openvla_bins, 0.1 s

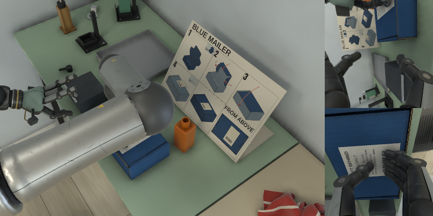R -116 91 1128, 1 61 79, -80 48 -36, 19, tips 0 -19 144, 23 19 146, 0 18 147, -23 18 147. L -294 -11 1125, 89 9 44, -39 63 67, 69, tips 0 44 145, 23 -101 130, 0 -43 146, -23 -103 129. Base. Camera 1041, 0 -62 -79

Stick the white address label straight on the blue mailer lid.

128 128 128 128 128 128 48 128 128 128 128 128 128 128 128 128 128 128 128 128 128 128 128 128 128 141 128 128 128 128 128 128 128 128 128 128 128 128 128 128 128
